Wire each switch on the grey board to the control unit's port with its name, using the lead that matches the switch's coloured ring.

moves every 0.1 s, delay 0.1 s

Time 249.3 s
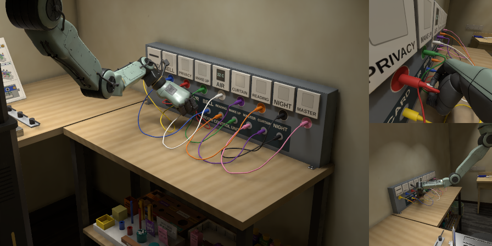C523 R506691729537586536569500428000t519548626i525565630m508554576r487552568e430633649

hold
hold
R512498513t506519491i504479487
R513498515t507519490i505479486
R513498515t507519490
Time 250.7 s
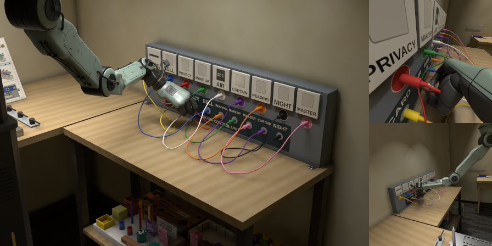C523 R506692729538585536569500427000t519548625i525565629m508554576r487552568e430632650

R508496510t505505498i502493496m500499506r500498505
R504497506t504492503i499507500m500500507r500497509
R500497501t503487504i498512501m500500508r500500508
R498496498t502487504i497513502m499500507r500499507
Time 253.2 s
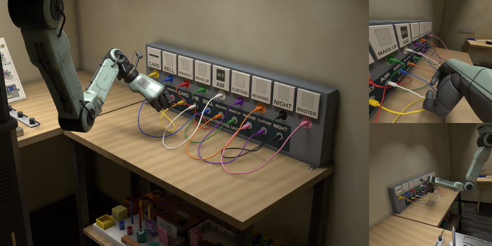C523 R482677706537586536570500429007t523537628i524574629m508552589r486548579e415652624

R518507517t500499501i500500501m500500501r501500500
R518507518t500501500i500499500m500500501
R518508518t500497502i500503502r500500502
R518508518i500502501
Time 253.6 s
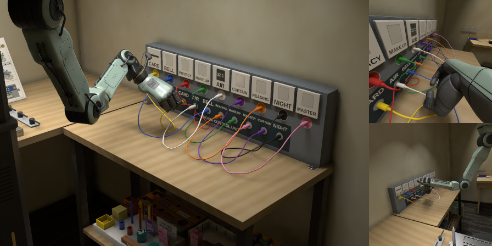C523 R490680714537586536570500429005t522539628i524573630m508553589r487548579e419648632

R518508517
R518507517
R518507517
R516508515
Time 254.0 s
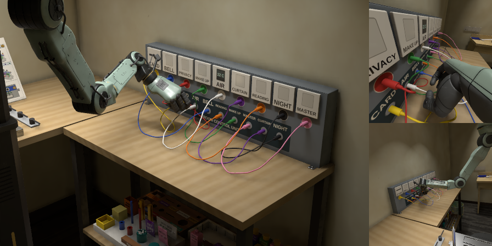C523 R498684721537586536570500429007t522538629i524575631m508553589r487548580e424642639

R513510513
R508510508
R504509504
R502507501
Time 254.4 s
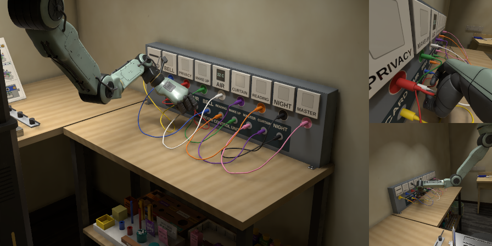C523 R504688727537586536570500429007t522537629i524575631m508553589r487548580e428637646

R501505501
hold
hold
hold
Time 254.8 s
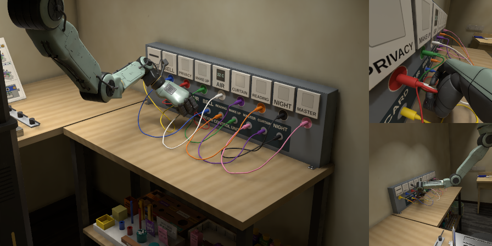C523 R505691728537586536570500429007t522537629i524575631m508553589r487548580e429636647

Rt500503500i500498500
Rt500506500i500495500
Ri500494500
Ri501494500
Rt500502500i501494500
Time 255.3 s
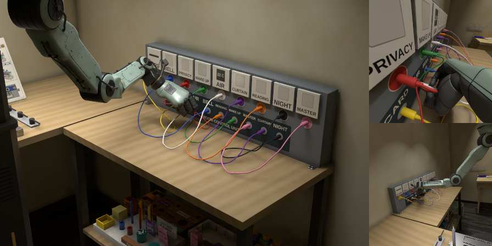C523 R505691728537586536570500429000t522543629i524570631m508553589r487548580e429636646

Rt500503500i501494500
Rt500503499i500499499
Rt500503498i500496498r500500499
Rt501509495i502490494m500500497r500500497
Rt502514492i503484491m500500496r500500496
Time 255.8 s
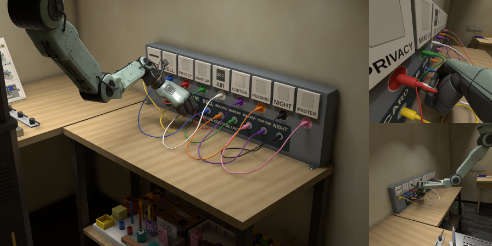C523 R505691728537586536570500429000t522545629i525566631m508553590r487548580e429636646

R501499501t502515491i503484490m500500496r500500496
R503499503m500500496r500500496
R506499506t502515492m500500496r500500497
R508498509m500500496r500500497
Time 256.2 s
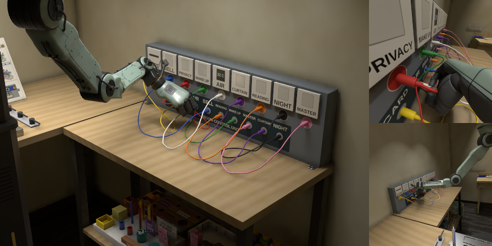C523 R505691727537586536570500429000t523546628i526565630m508553584r487549575e429635647

R509497511m500500496r500501497
R509497509
R508497509m500500497r500501497
Rm500500497r500501497
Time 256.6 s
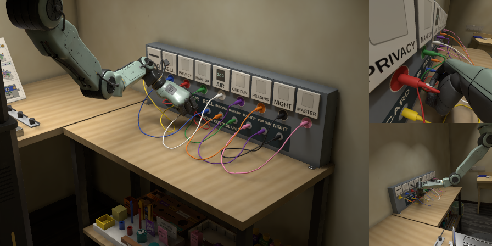C523 R505691728537586535570500428000t521547627i525565630m508553579r487550571e430634648

hold
Rt504515493i503483490m500501498r500501498
R509497511t504516492i503482489r499501499
R511498512
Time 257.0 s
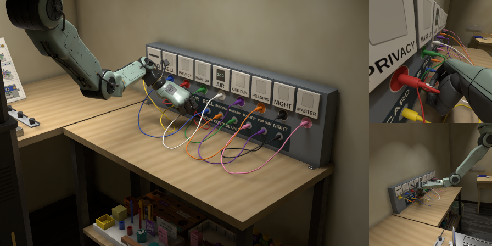C523 R506691728537586536570500428000t521547627i525565630m508553576r487551568e430634648

Rr500501500
hold
hold
R512497513t505520490i504479487
R513497515t506520489i505478486
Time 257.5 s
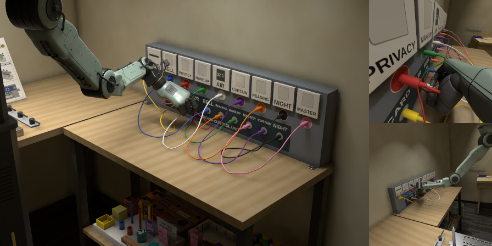C523 R506691728538586535569499428000t520547626i525565630m508554576r486552567e430633649

R513497515
Rt506520489
hold
hold
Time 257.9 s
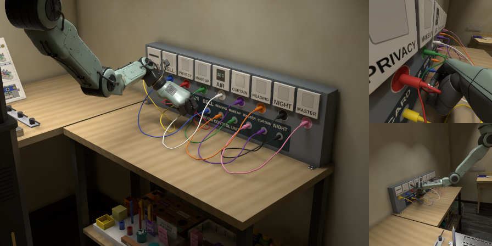C523 R506691729538586535569499428000t520547626i525565630m508554576r486552567e430632650

R515496516
R516496517
R516496517
hold
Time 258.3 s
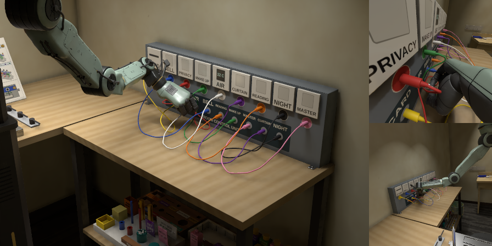C523 R506692729538586535569499427000t520547626i525565629m508554576r486552567e431632650

hold
hold
R511496513t506517492i504481489m500500501r500499501
R507496509t504506498i501493496m500500502r500498505
R503496504t503492502i499508500m500499507r500500508
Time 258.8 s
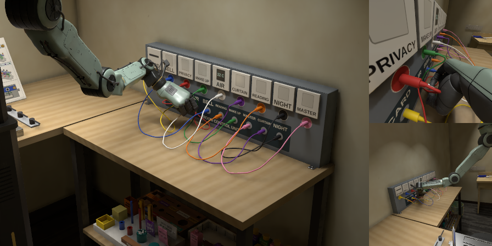C523 R506691729538585536569500428000t520547626i525565630m508554577r486551569e430633649

R499496500t502488503i498513501m500499512r500498510
R497496497t502487503i498514501m500499510r500498507
R492496492t501490502i499510501m500500506r500498504
R488489489i499506500
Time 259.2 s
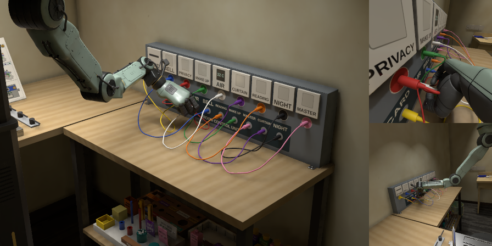C523 R505690728537585536570500429012t522534629i523579630m508552588r487549579e429636647

R484484485t501500500i500501500m500500501
R478484479t500503499i500497500
R473487473
R469485469i500497500
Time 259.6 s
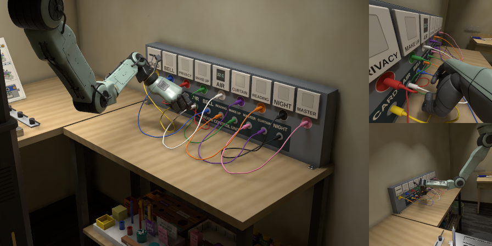C523 R497684720536586536570500429014t523533629i523580631m508552589r487548580e424643639

R467479467
R472469472
R482456482
R491447491
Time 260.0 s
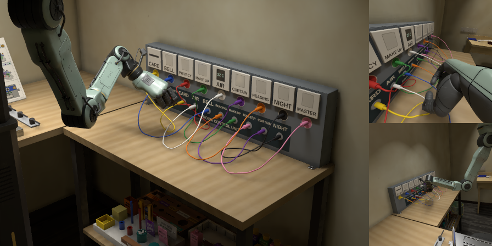C523 R483669707537586537570500429012t523534628i523578631m508552589r487548580e416651627

R497443497500500500500
R499449499
R499463499
R499478500499501500500
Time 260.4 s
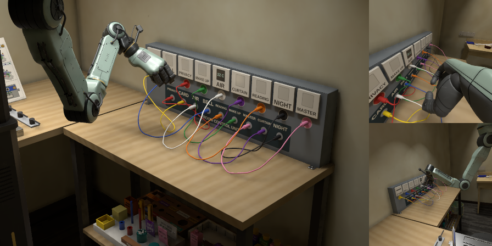C523 R482648705536585537571501429012t523534628i523578631m508552589r487548580e418647633

R500491501
hold
hold
hold
R501505500501499499500t499501500i500497500
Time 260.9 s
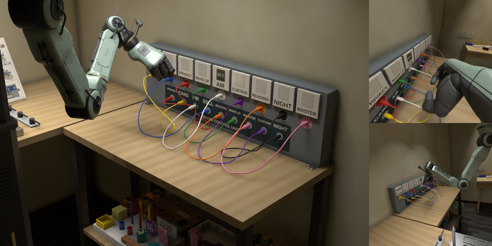C523 R482646706537586536570500429012t523534628i523578631m508552589r487548580e418646635

R502513502502498498500t499503500
R504529504501499499500t500499500i500499500
R506543506499502501500t501504499i501495498m500500499r500500499
R509548508t500499500i500499500m500500501r500501500
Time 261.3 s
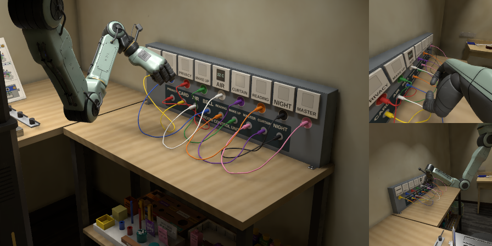C523 R484655707537585537571500429010t522535628i523576631m508552589r487548580e418648631

R510547510t500500499i500499500m500500501r500500501
R513540512t500505498i501495498m500500498r500500498
R516532514t500501500i500501500m500501500r500499500
R518524517t500500501m500500501
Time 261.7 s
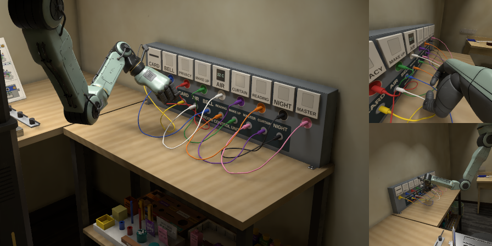C523 R488673711537585536570500428006t522537627i524573630m508552589r487548579e418649631

R518518518r500500501
R519512518
R518510518
R517510517
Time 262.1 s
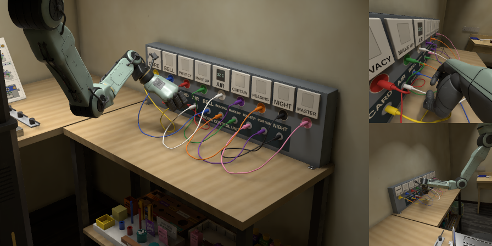C523 R496682719537585536570500428007t522538628i524575630m508552590r487548579e423644637

R517510516
R514509513
R509508509
R506508506
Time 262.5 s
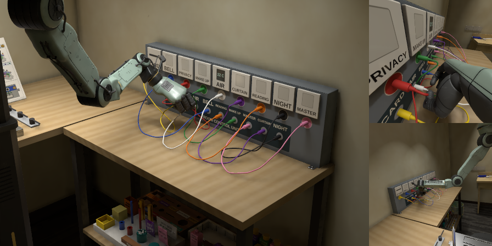C523 R503687726537586536570500428007t522537628i524575630m508552590r487548579e428637645

R504507504
R503506503
R503504503
R502502501
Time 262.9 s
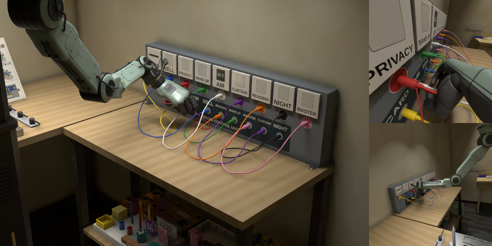C523 R505690728537585536570500428007t522537628i524575630m508552590r487548579e429635647

hold
R500500500
hold
Rt500502500i500499500
Rt500506500i500496500
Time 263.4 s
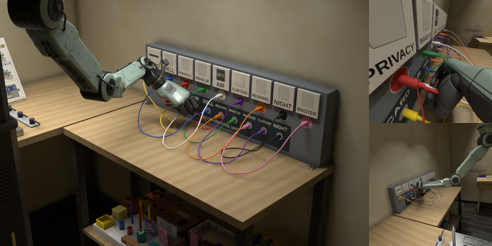C523 R505691728537585536570500428007t522537628i524575630m508552590r487548579e429635647

Rt500505500
Ri501495500
Rt500502500i501495500
Rt500502500i501495500
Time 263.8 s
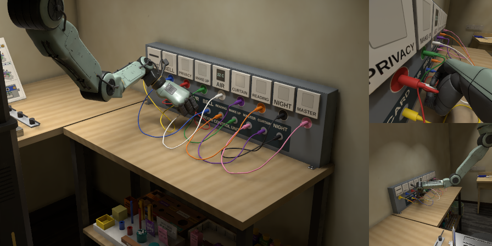C523 R505690728537585536570500428000t522543628i524570630m508552590r487548579e429635647

Rt500503500i500495500
Rt500503500i500501500
Rt500503498i500496498m500500499
Rt501512493i502488493m500500497r500501497
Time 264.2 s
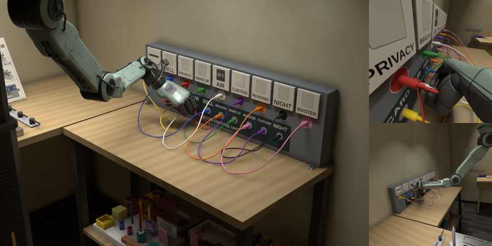C523 R505690728537585536570500428000t522545629i525568631m508552590r487548579e429635647

Rt502515491i503484491m500499496r500500496
Rt501511494i502489494m500500496
Rt502509495i502490495m500500496r500500497
Rt502511494i502488494m500500496r500500497
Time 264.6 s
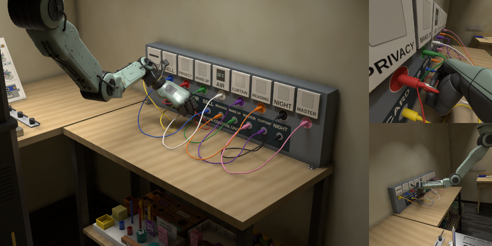C523 R505691728537585536570500428000t522545628i525566630m508552585r487548575e429635647

Rt502510495i502490495m500500496r500500497
Rm500500496r500501497
Rt502513493i502487493m500500496r500501497
Rt502515492i503485491m500500496r500501497
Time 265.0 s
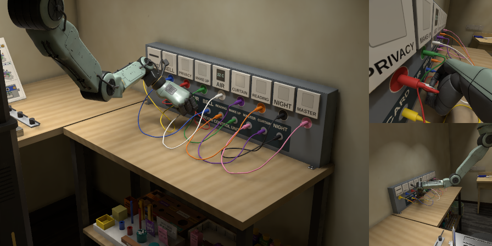C523 R505691728537585536570500428000t522545628i525566631m508552580r487549572e429635647

Rt502517490i500483489m500501497r500501497
R502497504500499500500t501519489i498482487
Rt503521488i502480486m500502499r500502498
Rm500501499
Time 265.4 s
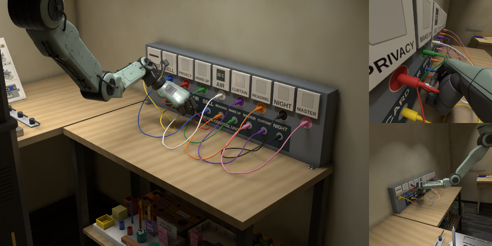C523 R505691728537586536570500428000t522547628i525565630m508553576r486550568e429635647

hold
Ri504480487
R500498500
R500498498
R498498497
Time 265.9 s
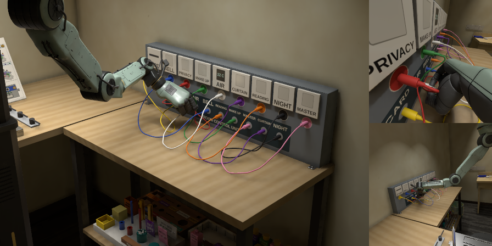C523 R505691728537586536570500428000t522547628i525565631m508554576r486552567e429635647

R497498496
R496498495
R495498493
R494498492
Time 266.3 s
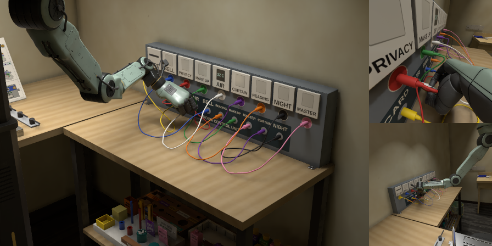C523 R505691728537586536570500429000t523547628i525564631m508554576r486552567e428636646

R493498492
Rt503521487i505480486
R494498494
R496498495t501521487i504481487
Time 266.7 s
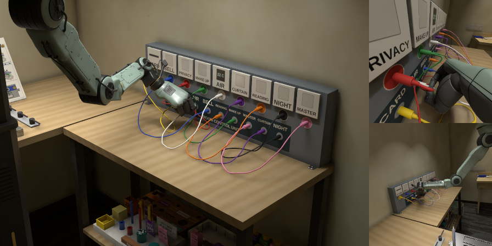C523 R504691726537586536570500429000t525548629i525562630m508554576r486552567e428637645

Rt501521486
hold
Ri504480486
R497498496t501520487i504482487m500500501r500500501
R499499498t499511492i502491493m500499505r500498504
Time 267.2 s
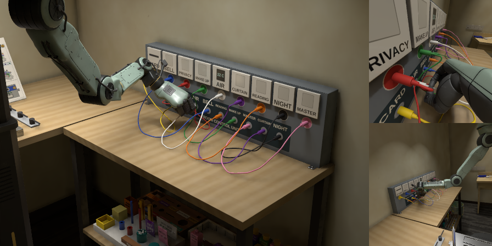C523 R504691726537586536570500429000t525548629i525562631m508554576r486552567e428638645

R500499499t498497498i500505498m500501508r500499507
R500499499t497490501i498512500m500500508r500497510
Rt497490500i497511500m500500507r500498508
Rt498492500i498508501m500499506r500499505
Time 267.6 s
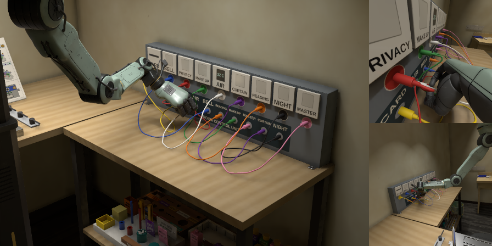C523 R504691727537586536570500429002t523541629i524571630m508554584r487549577e428637645

R500500500t500498499i500502500m500500502
R503500503501500499500m500499502
R505500505i500499500
R506500505501500499500
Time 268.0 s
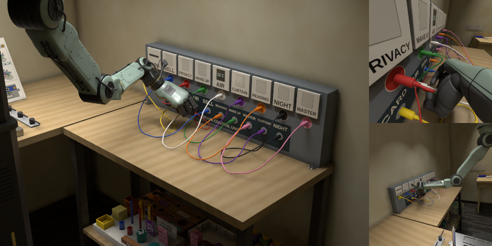C523 R505691727538585537570500429008t522537629i524576631m508553589r487549580e428637645

R506499506502500499500
R505500505502500499500
R505499505501500498500
R505499504501500499500
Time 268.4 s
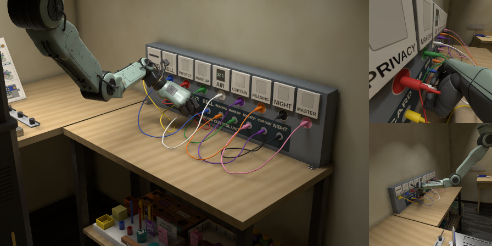C523 R507691730539583539570500428007t522537628i524575631m508552589r487549580e429635647

R504499504
R502499502500500500500m499500500
hold
hold
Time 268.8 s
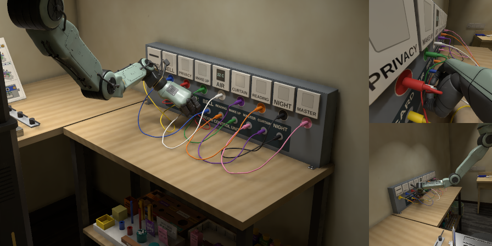C523 R508690730541582540570500428007t522537628i524575631m508552589r487549580e430634648

Ri500499500
Rt500503500i501495500
Rt500504500
Ri501495500
Rt500498500i500495500
R502500501t500501499i500497499
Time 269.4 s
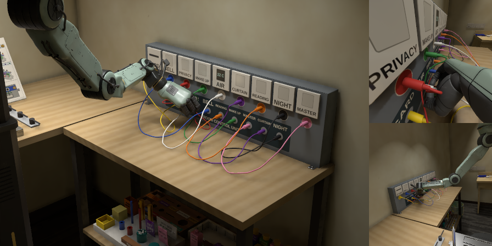C523 R508690731541582540570500428002t522540629i525570631m507552589r487549580e430634648

Rt501512494i502488493m501500498r500500498
Rt503522489i504481487m501500496r500500496
Rt504526486i505477485
Rm500500496r500500497
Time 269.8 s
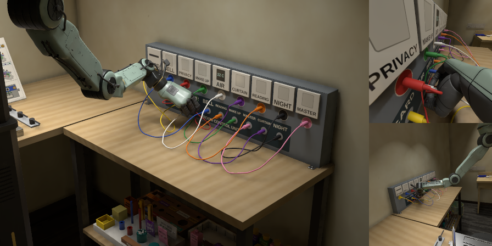C523 R508691731541582540570500428000t522541628i525568630m508552586r487549577e430634648

Rm500500496r500500497
Rm500500496r500500497
Rm500500496r500501497
R500499500m500500496r500501497
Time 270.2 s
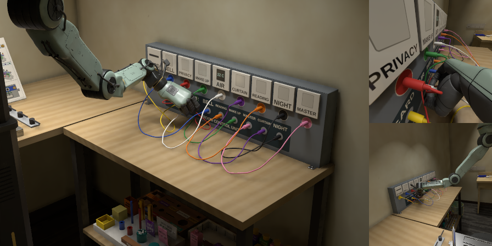C523 R508691731541582540570500428000t522542628i525568630m508552581r487549573e430634648

R498499498
R497499497t504525486i505477485m500501497r500501497
R497499496
R496499495
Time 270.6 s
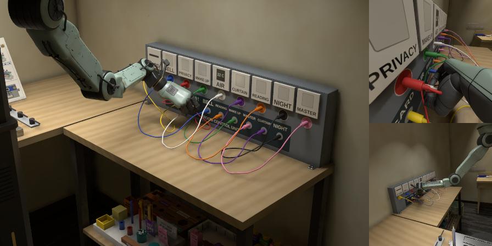C523 R508691730541582540570500428000t522542628i525568630m508553578r487550570e429635648

R495499494i505476484m500501499r500501498
R494500494
R494500493
hold
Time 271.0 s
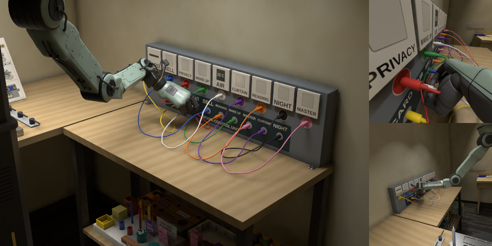C523 R507690730540583539570500428000t523542628i525568631m508554576r486551567e429636647

hold
R496500496t503526485i505475483
hold
hold
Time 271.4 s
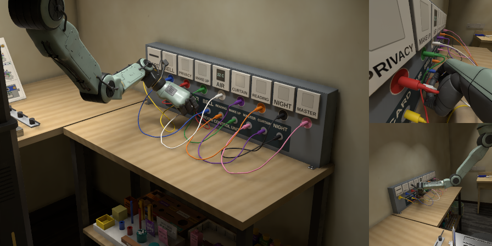C523 R506691729540583539570500428000t523542628i525568631m508554576r486551567e428636646

hold
R498500499
R497500498
R496500497
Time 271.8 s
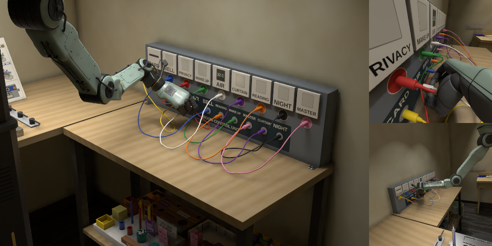C523 R506690728540583539570500428000t522542628i525568631m508554576r486551567e428637645

R496500496
R495500496
R495500497
R497500498
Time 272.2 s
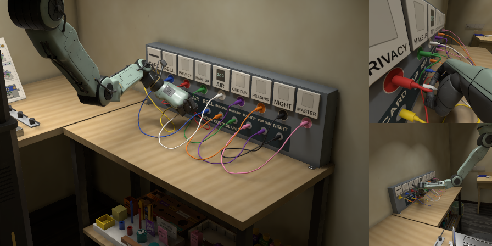C523 R504690727540583539570500428000t522543628i525568631m508554576r486551567e427639643

R498500499
hold
hold
hold
